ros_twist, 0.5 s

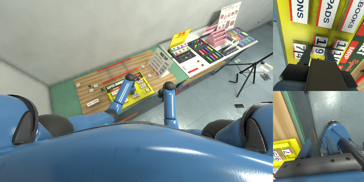R 410 -215 889, 0 0 -100, -86 -51 0, 47. L 494 63 854, 0 0 -100, 87 50 0, 47. Base. Camera 92 2 1667, 44 1 -90, 3 -100 0

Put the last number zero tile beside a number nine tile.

right_twist: {linear: {x: 0.000, y: 0.000, z: 0.000}, angular: {x: 0.00, y: 0.00, z: 0.00}}
right_gripper: {position: 0.047}
left_twist: {linear: {x: 0.004, y: 0.039, z: 0.051}, angular: {x: 0.00, y: 0.00, z: -0.18}}
left_gripper: {position: 0.047}
cmd_vel: {linear: {x: 0.000, y: 0.000}, angular: {z: 0.000}}
